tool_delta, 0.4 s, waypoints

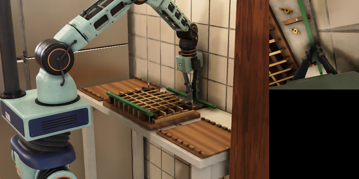R 231 563 1741, 10 99 7, 84 -12 52, 14. Base. Camera 590, -1 29 96, 100 3 0

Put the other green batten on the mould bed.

R500500486500500500486
